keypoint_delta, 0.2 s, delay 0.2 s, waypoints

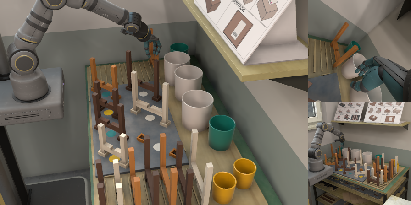R -12 727 1350, 4 100 -1, 71 -2 71, 24, tips 13 21 105, 20 58 105, 5 58 105. Base. Camera 929, 0 59 81, 100 1 0

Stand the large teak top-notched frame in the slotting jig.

R512472554491501505508500498t500500500i501501500m500500500 B500500500
